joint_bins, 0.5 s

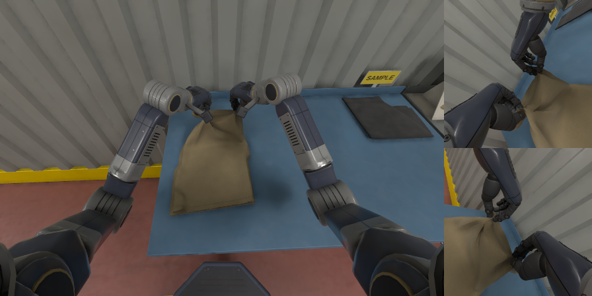R joints 12 47 -33 82 31 -71 -15, 639 -59 983, 26 1 -97, 75 63 20, 0, tips 20 43 122, 22 59 127, 7 51 126, -12 47 121, -27 49 109. L joints 16 44 -39 90 24 -73 -2, 617 69 983, 25 1 -97, -83 51 -22, 0, tips 17 -43 123, 21 -58 125, 3 -53 125, -12 -50 122, -27 -52 109. Torso joints 593. Base. Head 0 53. Camera 118 1 1446, 60 0 -80, 0 -100 0

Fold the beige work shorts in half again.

127 130 128 121 129 131 126 0 128 128 128 128 128 128 128 128 128 128 128 128 128 128 128 127 130 129 122 130 131 126 0 128 128 128 128 128 128 128 128 128 128 128 128 128 128 128 128 27 112 128 128 128
